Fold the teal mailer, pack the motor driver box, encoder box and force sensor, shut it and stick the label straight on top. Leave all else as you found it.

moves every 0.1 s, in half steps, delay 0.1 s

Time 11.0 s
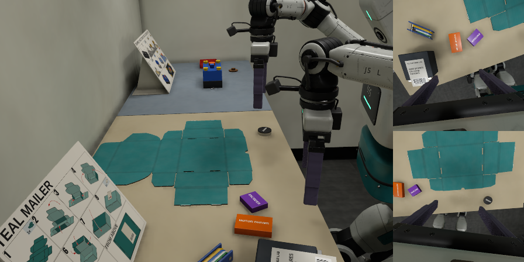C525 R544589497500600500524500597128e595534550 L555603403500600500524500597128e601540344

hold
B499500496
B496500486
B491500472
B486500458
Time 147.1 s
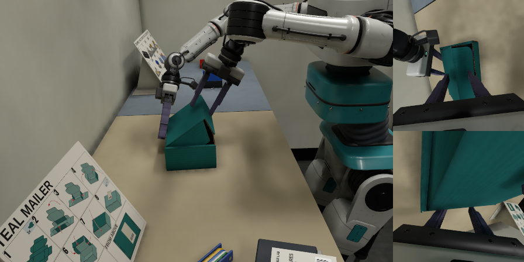C525 R464627515481584449516451414064e535539586 L499604516450587498587550503058e527526446

L507536501500500496500
L514532498501500478500
L517532499503500457497
L519538498503500444500
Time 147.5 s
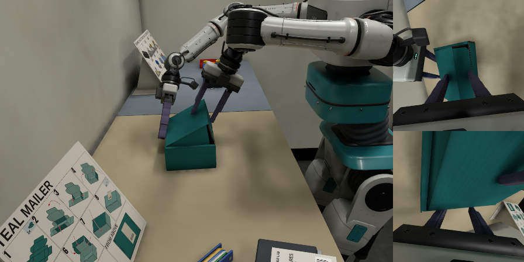C525 R464627514481584449516451414064e535539586 L500610517456590498590544503060e527530446

L519548498502500436500
L519566498502500436500
L521584497502502442500e499564518
R496506502 L495504502499500498500
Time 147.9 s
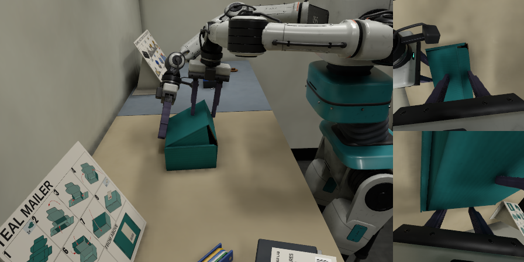C525 R464626514480584449516451414064e535539585 L500608517484599499599516506058e526533445

R496506502500500500500 L495504502501500497500
hold
hold
hold
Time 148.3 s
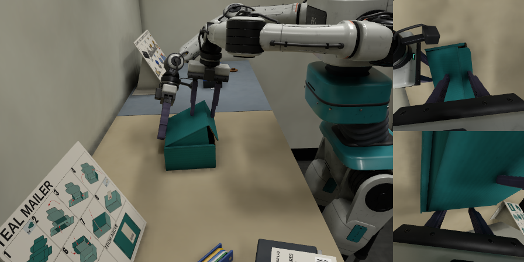C525 R464627515481584449517451414064e535539585 L500608517483599499598517505057e527533445

L493488499500500504500
L488476497500500511500
L483470497500500515500
L481472497499500518500
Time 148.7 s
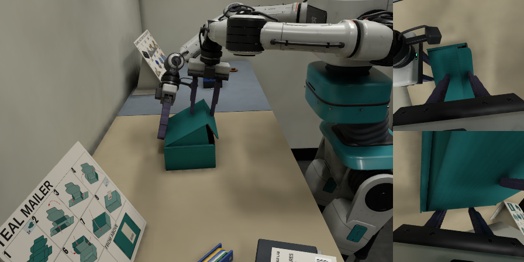C525 R464627515481584449516451414064e535539586 L499606517480598499598520505057e527531444

L477476497499500527500
L472482497498500534500
L477492497499500527500
L486498498499500513500
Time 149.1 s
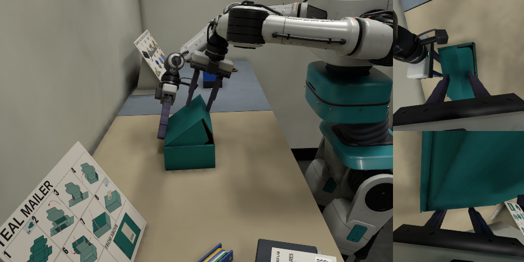C525 R464627515480584449516451414064e535539586 L496601517463593499593537504057e527527444

L490500498499498507500
hold
hold
L495516498500502504500
